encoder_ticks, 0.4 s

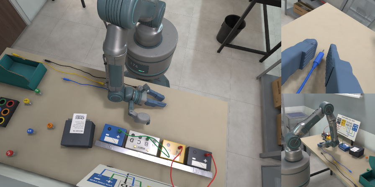R joints -5 45 124 69 70 2, 369 246 36, -34 85 -40, 89 43 14, 22. Torso joints 114. Base. Camera 712 258 830, -39 -16 -91, -45 89 4
1993,2561,3462,2831,2841,2071,22,114,0,0,2048

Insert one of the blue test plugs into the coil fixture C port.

1994,2576,3459,2834,2836,2059,22,114,0,0,2048
